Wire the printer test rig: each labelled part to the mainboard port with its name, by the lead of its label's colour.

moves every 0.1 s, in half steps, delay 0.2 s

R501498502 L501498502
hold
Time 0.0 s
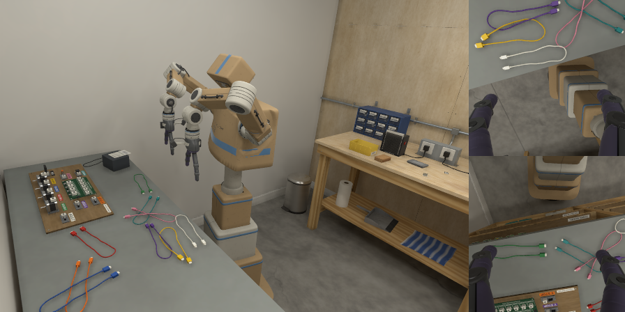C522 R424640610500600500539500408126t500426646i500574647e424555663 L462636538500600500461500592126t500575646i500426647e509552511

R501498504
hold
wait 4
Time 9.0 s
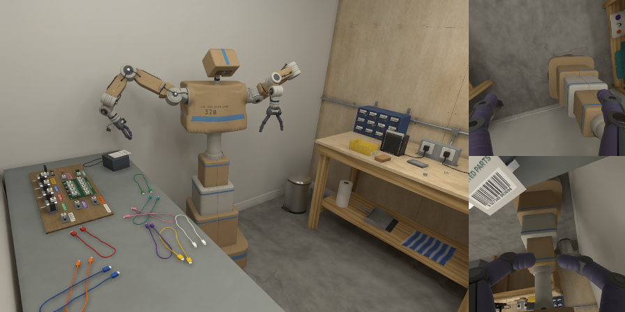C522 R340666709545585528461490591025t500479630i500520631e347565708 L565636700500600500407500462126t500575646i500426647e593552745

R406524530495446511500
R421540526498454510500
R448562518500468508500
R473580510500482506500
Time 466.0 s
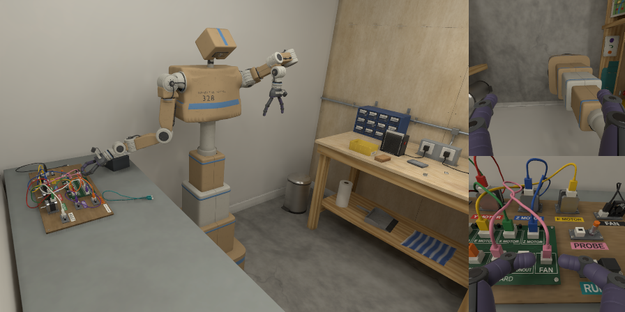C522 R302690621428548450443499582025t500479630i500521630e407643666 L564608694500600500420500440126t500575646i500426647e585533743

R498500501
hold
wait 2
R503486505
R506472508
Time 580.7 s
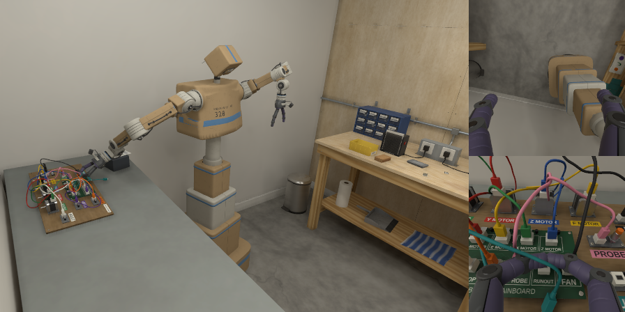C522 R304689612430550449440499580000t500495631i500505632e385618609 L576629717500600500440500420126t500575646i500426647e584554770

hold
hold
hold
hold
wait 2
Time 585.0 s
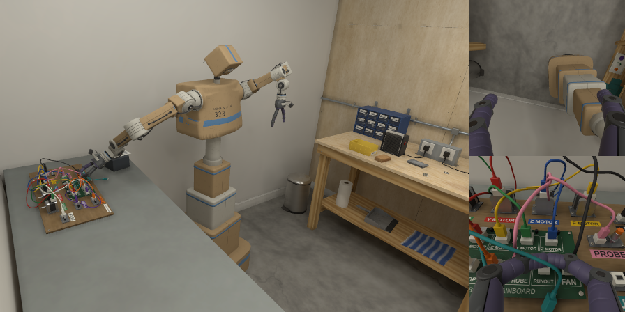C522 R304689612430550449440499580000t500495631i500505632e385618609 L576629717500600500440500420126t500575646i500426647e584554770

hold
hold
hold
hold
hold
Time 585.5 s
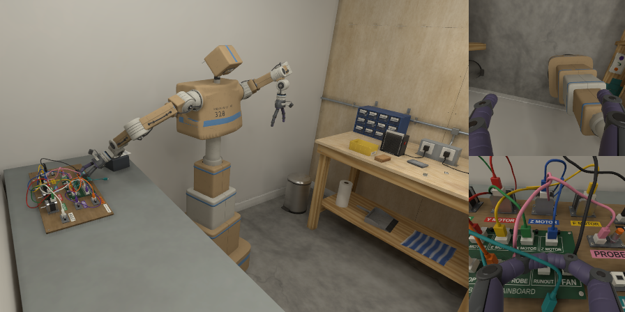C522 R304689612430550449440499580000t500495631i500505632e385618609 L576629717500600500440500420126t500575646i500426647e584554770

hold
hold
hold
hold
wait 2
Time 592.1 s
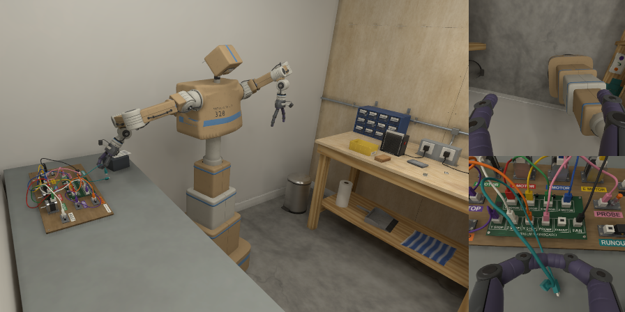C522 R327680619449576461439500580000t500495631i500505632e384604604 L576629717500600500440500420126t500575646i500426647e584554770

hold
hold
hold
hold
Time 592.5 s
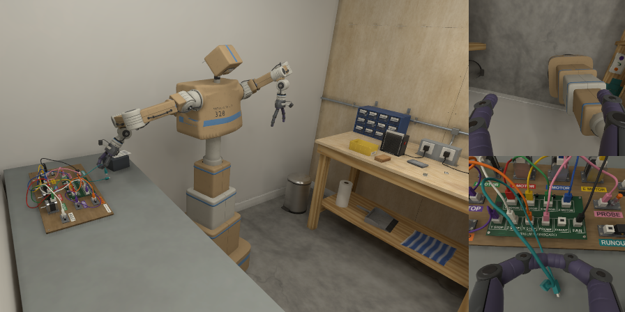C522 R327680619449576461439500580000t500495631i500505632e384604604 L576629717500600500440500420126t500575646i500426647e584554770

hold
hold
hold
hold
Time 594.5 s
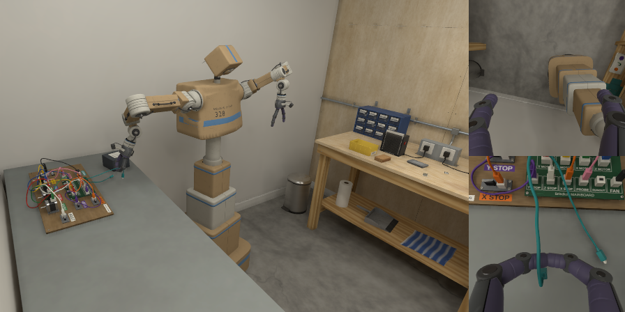C522 R356681614465590473440500580000t500495631i500505632e395582593 L576629717500600500440500420126t500575646i500426647e584554770

R538508481507504489500
R540508479507504489500
R540508479509506490500
R538508481509506490500
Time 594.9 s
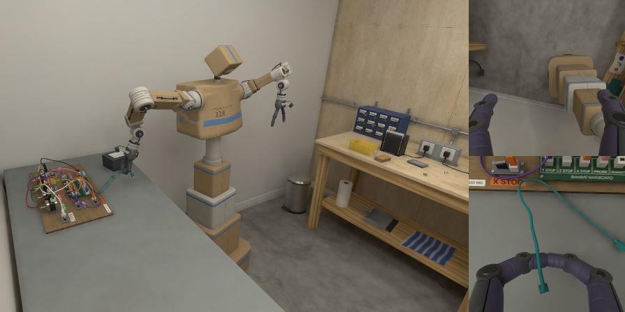C522 R365683609471593478441501581000t500495631i500505632e400574592 L576629717500600500440500420126t500575646i500426647e584554770

R538508481507504489500
R540508479507504489500
R540508479507506489500
R538508481507504489500
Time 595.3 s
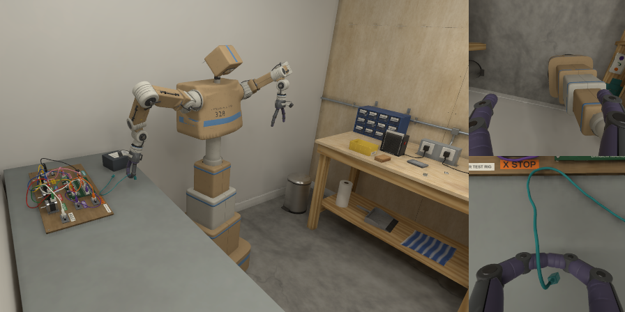C522 R374685605477596484444500583000t500495631i500505632e404569591 L577629717500600500440500420126t500575646i500426647e584554770

R521504489504502493500
R507500498
R500496502
hold
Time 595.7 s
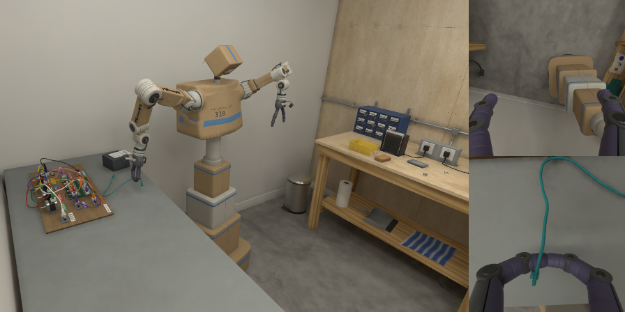C522 R380687601482598489447500585000t500495631i500505632e406567590 L577629717500600500440500420126t500575646i500426647e584554770

hold
hold
hold
hold
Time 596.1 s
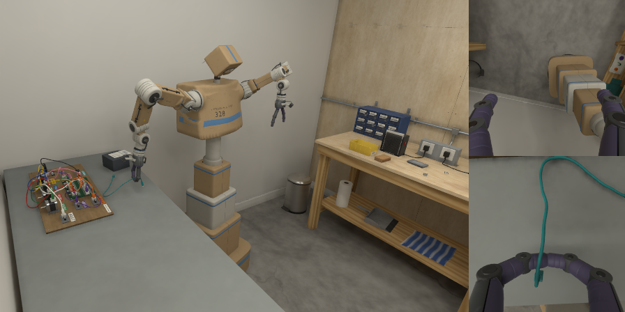C522 R380687601483598489447500585000t500495631i500505632e407567590 L576629717500600500440500420126t500575646i500426647e584554770

hold
hold
hold
hold
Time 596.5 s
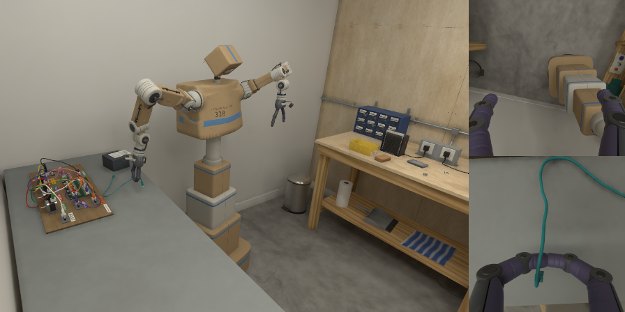C522 R380687601483598488447500585000t500495631i500505632e407567590 L576629717500600500440500420126t500575646i500426647e584554770

hold
hold
hold
hold
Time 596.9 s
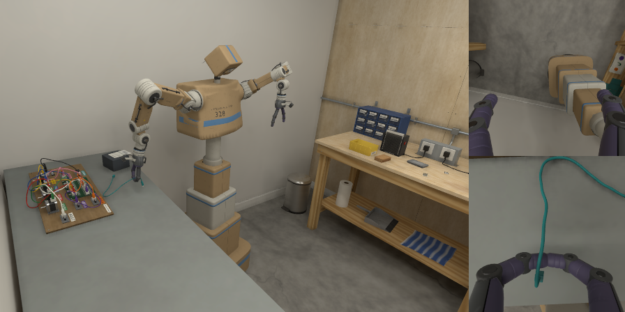C522 R380687601483598488447500585000t500495631i500505632e407567590 L576629717500600500440500420126t500575646i500426647e584554770

hold
hold
hold
hold
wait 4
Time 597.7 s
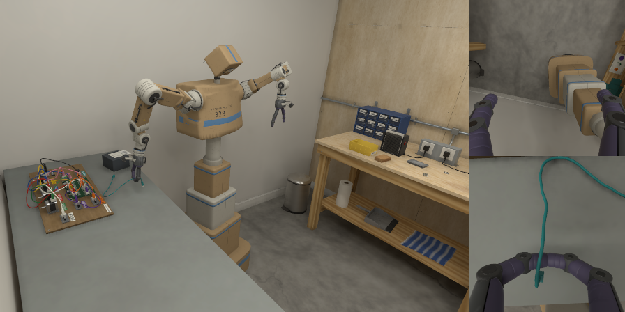C522 R380687601483598488447500585000t500495631i500505632e407567590 L576629717500600500440500420126t500575646i500426647e584554770

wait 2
R497506503503498497500
R493516502506494493500
R491520502506492491500
R491518502506492491500
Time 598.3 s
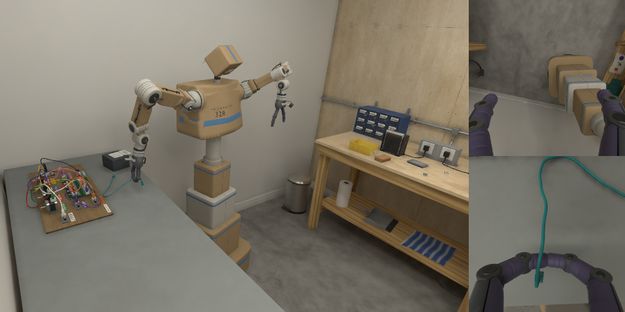C522 R380689601485598490445500584000t500495631i500505632e405569590 L577629717500600500440500420126t500575646i500426647e584554770

R491518502507492489500
R491518502504492491500
R486516507503494495500
R480514514
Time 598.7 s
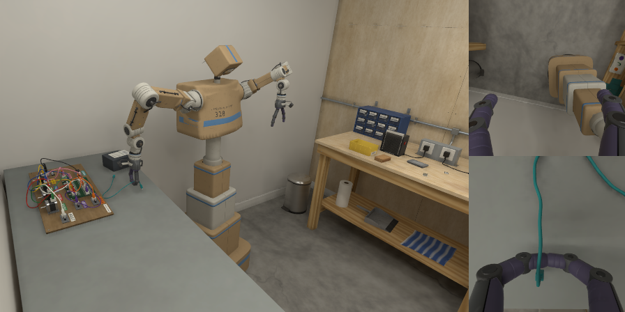C522 R378693601492600494440500580000t500495631i500505632e402573591 L576629717500600500440500420126t500575646i500426647e584554770

R477512517500500500500
R479512518
R477510517
R479510518
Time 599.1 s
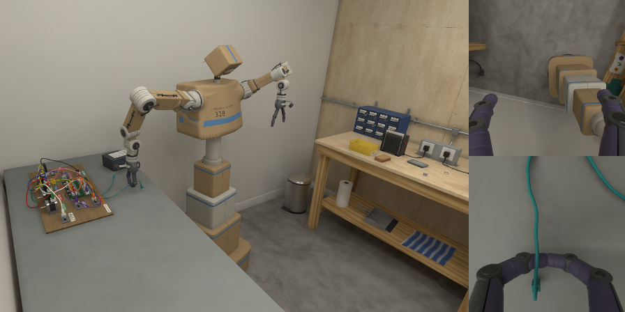C522 R374697604493600495439500580000t500495631i500505632e399578591 L576629717500600500440500420126t500575646i500426647e584554770

R479510518
R482512516
R487506509
R495500505
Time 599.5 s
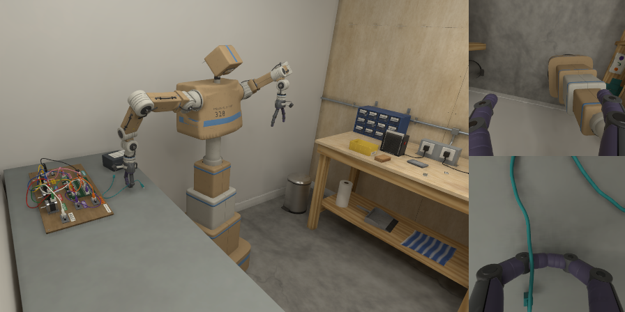C522 R370700607493600495439500580000t500495631i500505632e396582592 L576629717500600500440500420126t500575646i500426647e584554770

hold
hold
hold
hold
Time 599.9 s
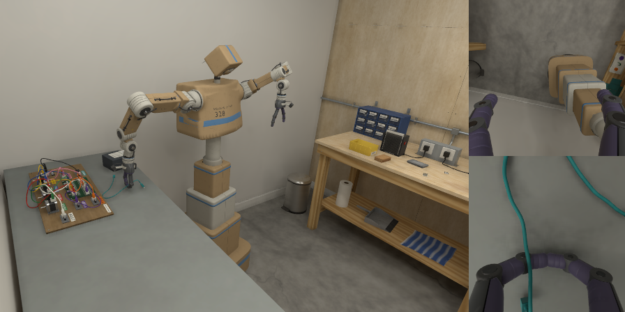C522 R369700607493600495439500580000t500495631i500505632e396583592 L577629717500600500440500420126t500575646i500426647e584554770

hold
hold
hold
hold
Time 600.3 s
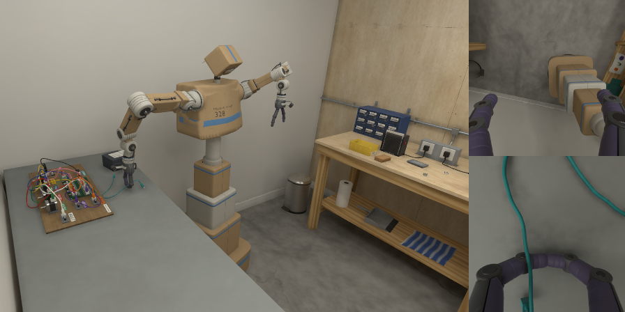C522 R369700607493600495439500580000t500495631i500505632e396583592 L576629717500600500440500420126t500575646i500426647e584554770

hold
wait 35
R502496500
R503496497t500513489i500477481
R506498491t500500495i500494492
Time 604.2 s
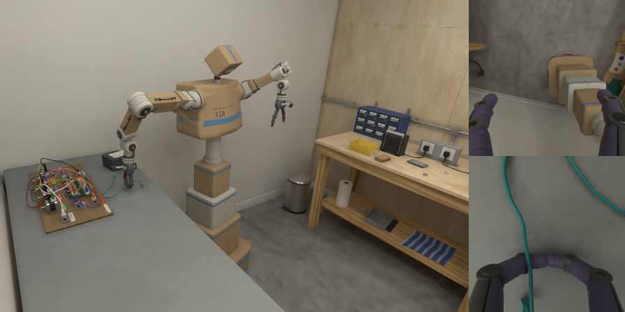C522 R369700607493600495439500580000t500495631i500505632e396583592 L576629717500600500440500420126t500575646i500426647e584554770

R509498488t500487499i500511498
R511496488t500485501i500516500
R511496488
R508496492t500494501i500509501
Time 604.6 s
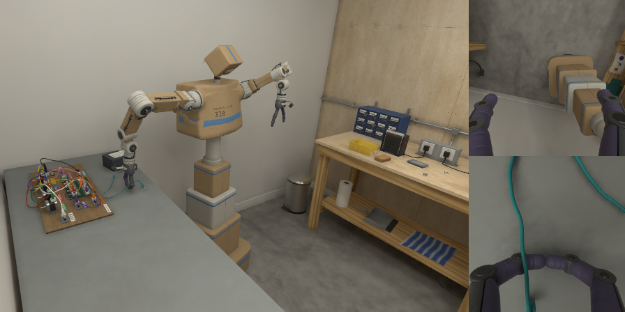C522 R371700604493600495439500580010t500485629i500511630e397581592 L576629717500600500440500420126t500575646i500426647e584554770

R505494495
R502484499
R501476502
R500466502
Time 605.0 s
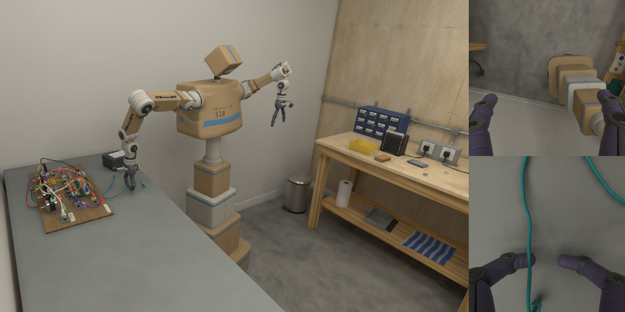C522 R372699602493600495440500580025t500479630i500520631e398579592 L576629717500600500440500420126t500575646i500426647e584554770

R500458502
R499452504
R501454502
R500470502
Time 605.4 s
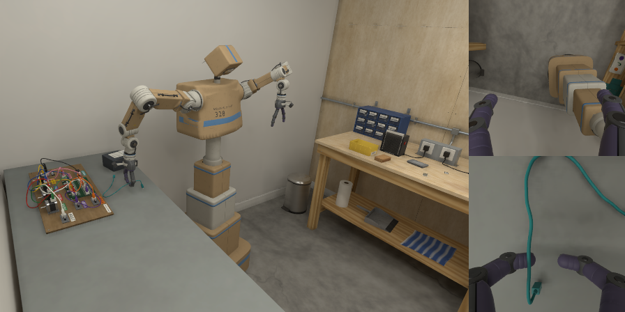C522 R372691603493600495439500580025t500479630i500520631e402574591 L576629717500600500440500420126t500575646i500426647e584554770

hold
hold
hold
hold
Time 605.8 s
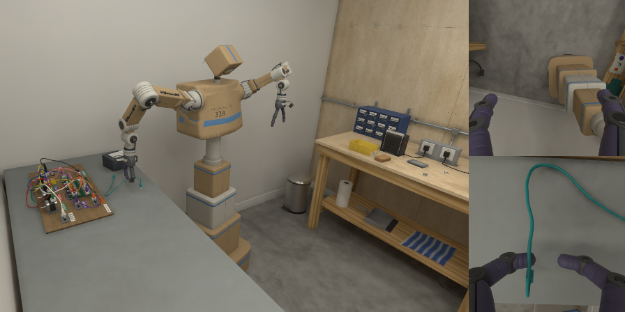C522 R372687602493600495439500580025t500479630i500520631e403571591 L576629717500600500440500420126t500575646i500426647e584554770

hold
hold
hold
hold
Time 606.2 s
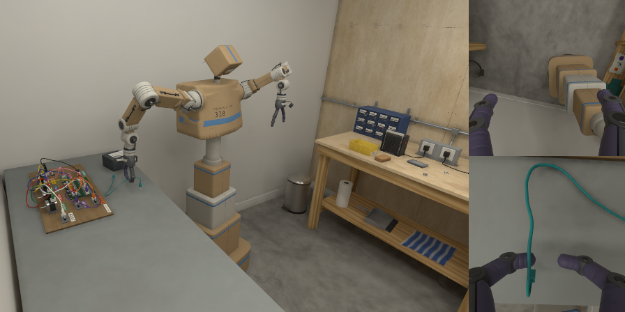C522 R373687602493600495439500580025t500479630i500520631e403571591 L576629717500600500440500420126t500575646i500426647e584554770

hold
hold
hold
hold
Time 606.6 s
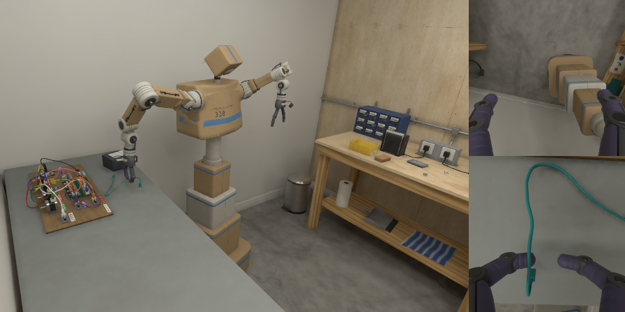C522 R372687602493600495439500580025t500479630i500520631e403571591 L576629717500600500440500420126t500575646i500426647e584554770

hold
hold
hold
hold
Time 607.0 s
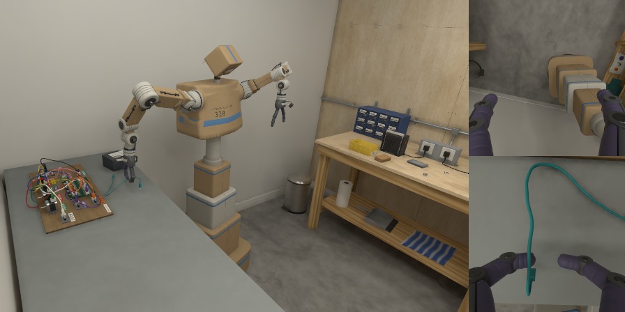C522 R373687602493600495439500580025t500479630i500520631e403571591 L576629717500600500440500420126t500575646i500426647e584554770

hold
R499498504498500500500
R499504504493500494500t500490501i500511500
R500512502486500488500t500489501
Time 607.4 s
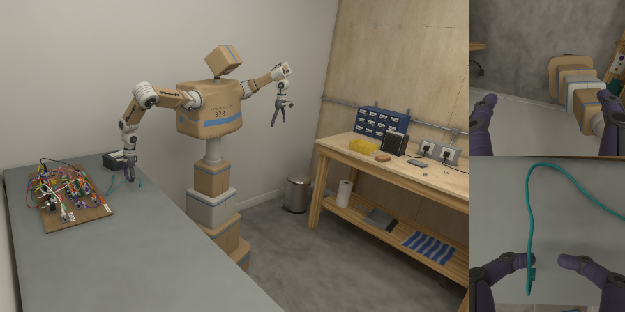C522 R372688602493600494439500580025t500479630i500520631e403571591 L576629717500600500440500420126t500575646i500426647e584554770

R498516501481500485500
R500516502477500484500t500497500
R502516500475500484500
R502514499477500484500t500500499
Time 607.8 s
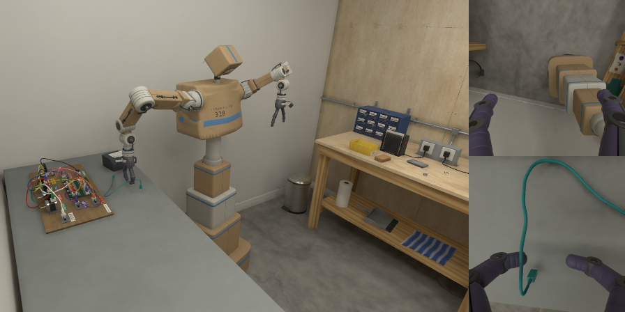C522 R373691602503599483440515579046t500468631i500531631e396579593 L576629717500600500440500420126t500575646i500426647e584554770

R504508499479500485500
R505504497483500487500
R505500497489500493500
R505498495
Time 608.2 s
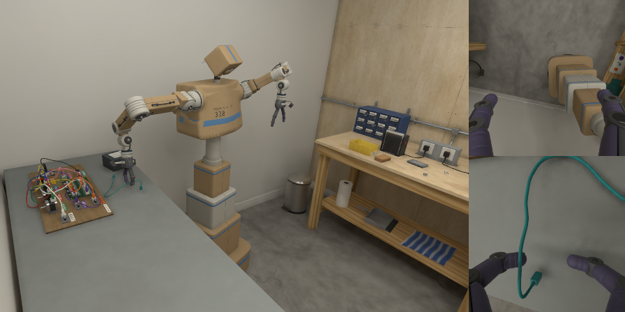C522 R374693601513594469443532575047t500468630i500531631e390590596 L576629717500600500440500420126t500575646i500426647e584554770

hold
hold
R500498502
hold
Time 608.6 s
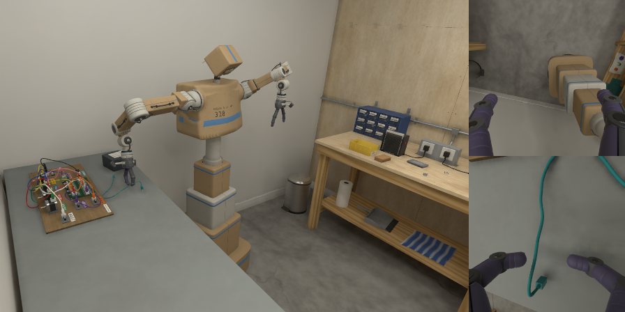C522 R375693600514594468443534575047t500468630i500531631e390591596 L577629717500600500440500420126t500575646i500426647e584554770

hold
hold
hold
hold
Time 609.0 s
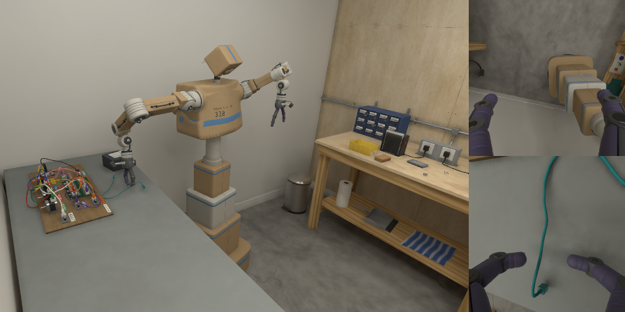C522 R375694600514594468443534575047t500468630i500531631e390591596 L576629717500600500440500420126t500575646i500426647e584554770

hold
hold
hold
hold
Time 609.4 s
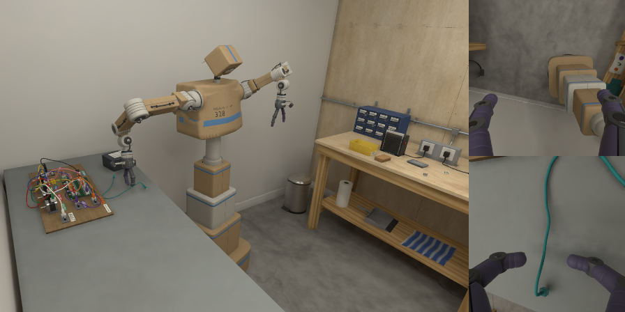C522 R375694600514594468443534575047t500468630i500531631e390591596 L576629717500600500440500420126t500575646i500426647e584554770

hold
hold
R500484502507496504500t500506500i500493500
R500472502517490508500t500511500i500489500
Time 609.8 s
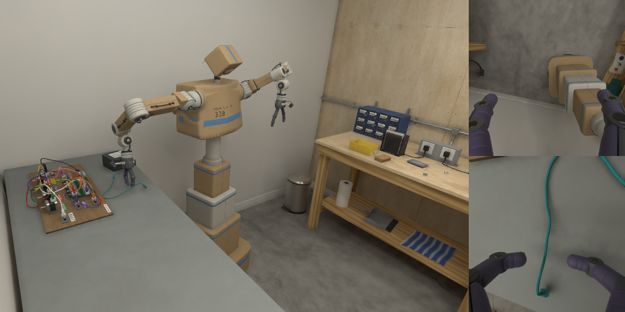C522 R375694600514594468443534575047t500468630i500531631e390591596 L576629717500600500440500420126t500575646i500426647e584554770

R500466502522488512500t500507500i500495500
R499466504524488512500t500504500i500495500
R499466504524486512500t500501500i500497500
R499466504522486512500t500501500
